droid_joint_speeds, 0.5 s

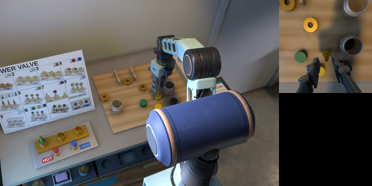R joints 11 23 1 105 0 51 -23, 493 -86 108, 1 0 -100, 22 -98 0, 29. Torso joints 348. Base. Camera -262 390 1193, 55 -27 -79, -39 -92 5

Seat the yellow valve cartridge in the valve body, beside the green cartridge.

[0.00, 0.10, -0.01, 0.07, -0.02, -0.16, 0.01, 0.79, 0.000, 0.000, 0.000, 0.000]
